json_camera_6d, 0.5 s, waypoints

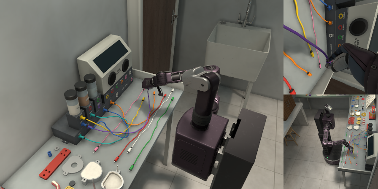R 43 -40 1485, 15 20 97, -99 -4 16, 2, tips 12 30 104, 13 50 105, 6 38 52, -9 36 47, -18 35 43. Base. Camera 1012, 0 -79 -62
{"arm": {"position": [0.043, -0.040, 1.485], "rotation": [-0.066, 0.979, -0.191, -0.987, -0.036, 0.155], "gripper": 0.002, "thumb": [0.012, 0.030, 0.104], "index": [0.013, 0.050, 0.105], "middle": [0.006, 0.038, 0.052], "ring": [-0.009, 0.036, 0.047], "little": [-0.018, 0.035, 0.043]}, "base": [0.000, 0.000, 0.000]}

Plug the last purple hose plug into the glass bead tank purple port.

{"arm": {"position": [-0.027, -0.004, 1.419], "rotation": [0.254, 0.951, -0.178, -0.965, 0.239, -0.103], "gripper": 0.001, "thumb": [0.014, 0.043, 0.099], "index": [0.015, 0.037, 0.100], "middle": [0.006, 0.038, 0.052], "ring": [-0.009, 0.036, 0.047], "little": [-0.018, 0.034, 0.043]}, "base": [0.000, 0.000, 0.000]}
